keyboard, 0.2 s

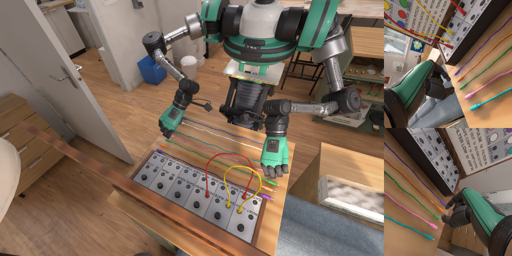R -138 561 489, -31 93 17, -47 1 -88, 7, tips 15 31 124, 16 63 126, 6 44 75, -10 40 66, -21 39 60. L 228 557 288, 32 93 -17, 48 -1 88, 7, tips 15 -31 125, 16 -63 125, 6 -43 74, -10 -40 66, -21 -39 59. Base. Camera 635, -6 73 68, 100 8 0

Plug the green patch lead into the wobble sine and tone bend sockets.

R> a11 f10 w9 i1 j3 x1 L> d2 f9 w2 k2 l2
